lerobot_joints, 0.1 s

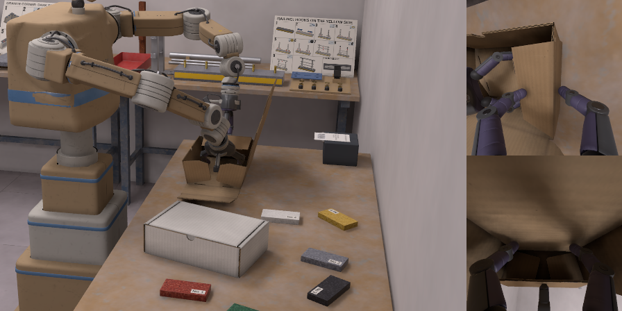R joints 82 8 -115 66 -19 21 -19, 456 48 17, 2 72 -69, -100 4 1, 85, tips 0 -51 146, 0 50 146. L joints 95 18 -103 76 -63 15 60, 457 110 68, 0 -30 -96, 3 95 -30, 52, tips 0 32 145, 0 -37 143. Torso joints 445. Base. Camera 714 -2003 786, -10 94 -34, 99 12 3
{"right_j1.pos": 82.0, "right_j2.pos": 8.5, "right_j3.pos": -114.8, "right_j4.pos": 66.0, "right_j5.pos": -19.4, "right_j6.pos": 20.7, "right_j7.pos": -19.2, "right_grip.pos": 67, "right_thumb_x.pos": 0.0, "right_thumb_y.pos": -51.3, "right_thumb_z.pos": 145.8, "right_index_x.pos": 0.0, "right_index_y.pos": 50.4, "right_index_z.pos": 146.2, "left_j1.pos": 95.2, "left_j2.pos": 17.7, "left_j3.pos": -103.4, "left_j4.pos": 76.2, "left_j5.pos": -63.4, "left_j6.pos": 14.6, "left_j7.pos": 59.6, "left_grip.pos": 41, "left_thumb_x.pos": 0.0, "left_thumb_y.pos": 31.7, "left_thumb_z.pos": 145.5, "left_index_x.pos": 0.0, "left_index_y.pos": -36.6, "left_index_z.pos": 142.6, "t1.pos": 444.7, "forward.pos": 0.0, "left.pos": 0.0, "turn_left.pos": 0.0}

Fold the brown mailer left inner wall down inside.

{"right_j1.pos": 82.3, "right_j2.pos": 8.6, "right_j3.pos": -114.8, "right_j4.pos": 66.6, "right_j5.pos": -19.6, "right_j6.pos": 20.2, "right_j7.pos": -19.2, "right_grip.pos": 67, "right_thumb_x.pos": 0.0, "right_thumb_y.pos": -51.2, "right_thumb_z.pos": 145.9, "right_index_x.pos": 0.0, "right_index_y.pos": 50.5, "right_index_z.pos": 146.4, "left_j1.pos": 95.3, "left_j2.pos": 16.4, "left_j3.pos": -103.8, "left_j4.pos": 75.6, "left_j5.pos": -64.1, "left_j6.pos": 14.0, "left_j7.pos": 60.0, "left_grip.pos": 28, "left_thumb_x.pos": 0.0, "left_thumb_y.pos": 31.7, "left_thumb_z.pos": 145.5, "left_index_x.pos": 0.0, "left_index_y.pos": -28.7, "left_index_z.pos": 145.5, "t1.pos": 444.0, "forward.pos": 0.1, "left.pos": -0.2, "turn_left.pos": 0.0}
